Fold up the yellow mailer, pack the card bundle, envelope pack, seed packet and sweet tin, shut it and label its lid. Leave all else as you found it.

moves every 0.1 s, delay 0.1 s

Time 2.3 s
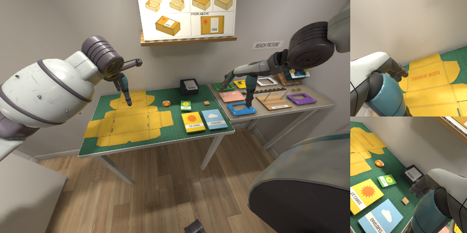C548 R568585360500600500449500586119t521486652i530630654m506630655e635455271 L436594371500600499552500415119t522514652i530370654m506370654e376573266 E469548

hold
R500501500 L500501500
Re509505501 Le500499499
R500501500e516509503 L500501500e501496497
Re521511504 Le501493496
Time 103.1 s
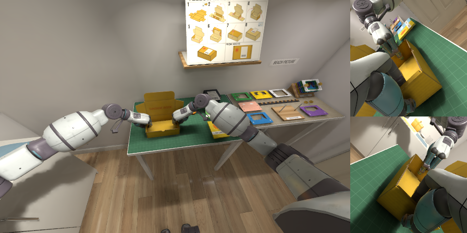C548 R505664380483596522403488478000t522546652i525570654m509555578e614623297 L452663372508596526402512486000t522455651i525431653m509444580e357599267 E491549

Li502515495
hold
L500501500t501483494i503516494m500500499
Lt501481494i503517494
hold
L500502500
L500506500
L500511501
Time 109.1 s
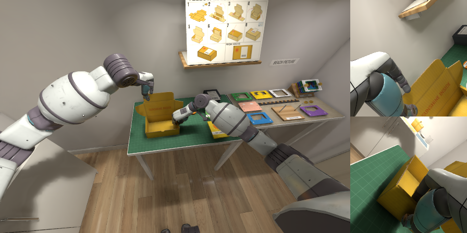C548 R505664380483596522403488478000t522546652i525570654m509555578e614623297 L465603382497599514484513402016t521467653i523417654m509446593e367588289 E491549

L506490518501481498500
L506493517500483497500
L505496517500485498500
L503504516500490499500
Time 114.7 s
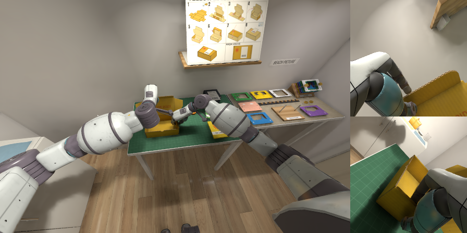C549 R504663379484596522403488481007t522538653i524577654m509554580e614624296 L468616391489576564512565425012t521465653i523419654m509446586e375607282 E491549

R502463494t500498501i500502501 L499482483497501499500m500500503
R506459493499503500500t500497500i500502500m500500504 L495482479496503501500t500504500i499496500
R511467494498508499500t500495500i499505500m500500503 L490487480495506503500t500507500i499493500m500500503e479481492
R517479496497513498500t500491500i499509500m500500503 L486496482494510505500t500510500i499490500m500500503e470476485
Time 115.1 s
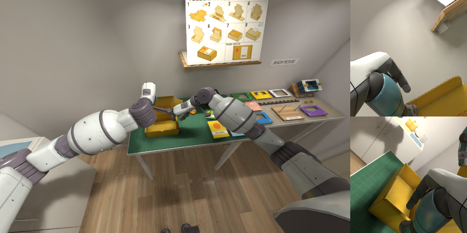C549 R507647377486596522402488487018t521531653i523585655m509554588e619618297 L466609383491579560508561421020t521470653i522414654m509446589e369603280 E491549

R521488498497516498500t500489500i499511500 L481502483492513506500t500511500i499489500m500500503
R523495498497518498500t500488500i499511500m500501503 L479507484491515506500t500509500i499491500
R524496498497519498500t500488500i499511500 L479506484492516506500m500499502
R525495499497519497500t500489500i500511500 L479507483492516507500i500498500
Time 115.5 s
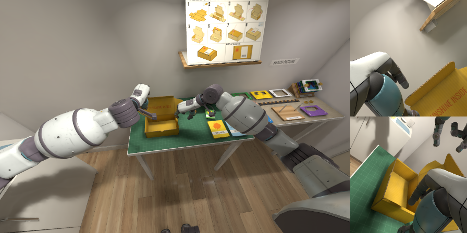C549 R516644376493598520401491509036t521519653i522597655m509554592e626616293 L459610377495584553489553416036t521481653i521403654m509446592e358594273 E491549

R524496499496519497500t500489500i500511500 L479507483491516507500
R524495500497519498500t500489500i500511500 L478507485491516506500
R525497499497519498500t500489500i500511500 L478508486492516506500t500501500i500499500e476465475
R526498499497519498500t500489500i500511500 L479509487493516506500t500505500i500495500
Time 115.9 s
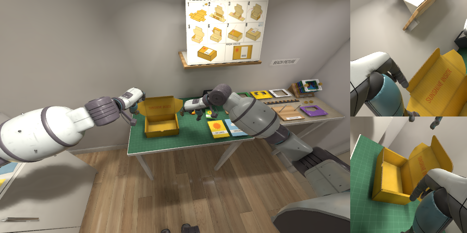C549 R526642375501599516407495537057t521506653i521611655m509555593e632614288 L450613369497590544465540416039t521482653i521402654m509445593e346581262 E491549

R526501498497519498500t500489500i500510500 L480508490493515507500t500508500i500492500
R528504498498519498500t500489499i500509499 L480510493494514507500t500510500i500490500
R529506498499519499500t500490498i500508498 L481511496496513508500t500511500i500489500
R530509497499519500500 L482512498497513508500t500511500i500489500
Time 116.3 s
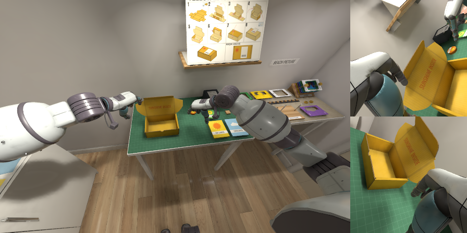C549 R538642374507599511421499561078t521491653i521625654m509555593e638612282 L442617365496593538444529423052t521491653i521392655m509445593e340569254 E491549

R530510497500519500500 L482512500498512508500t500509500i500492500
R530511497500519500500e513496479 L482513502499512508500
R530511497500520500500 L483514501499512508500
R531511497500520500500 L483513501499512508500
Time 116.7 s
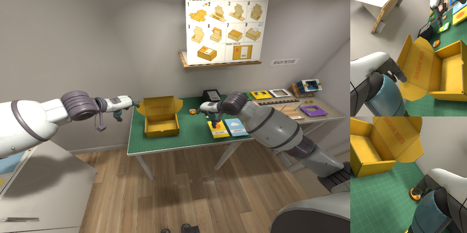C549 R551646373509599508441499581085t521486652i521629653m509555593e644611273 L434622365491592537427519434068t521502653i521382655m509445593e337564251 E491549

R531513496499519500500 L482514501499512508500
R531512497499519500500 L483513501499512509500
R531512497500519500500 L483513501499512509500
R531512496500519500500 L483513501498512508500
